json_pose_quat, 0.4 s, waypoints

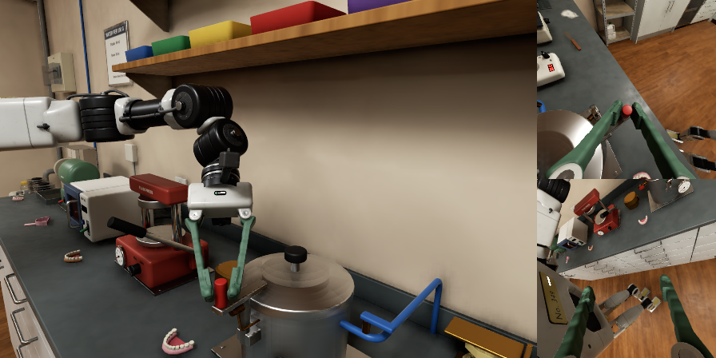R 338 -196 1274, 8 67 -74, 70 -57 -44, 124. L 750 36 1111, 8 -68 -72, -99 -12 -1, 16. Camera 812 -375 1358, 0 98 -21, 100 0 1
{"right": {"position": [0.338, -0.196, 1.274], "rotation": [0.319, -0.869, -0.338, -0.170], "gripper": 0.124}, "left": {"position": [0.750, 0.036, 1.111], "rotation": [0.245, 0.693, -0.618, 0.279], "gripper": 0.016}}

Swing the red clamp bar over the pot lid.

{"right": {"position": [0.335, -0.195, 1.275], "rotation": [0.318, -0.869, -0.338, -0.171]}, "left": {"position": [0.734, 0.051, 1.111], "rotation": [0.260, 0.660, -0.656, 0.257], "gripper": 0.000}}
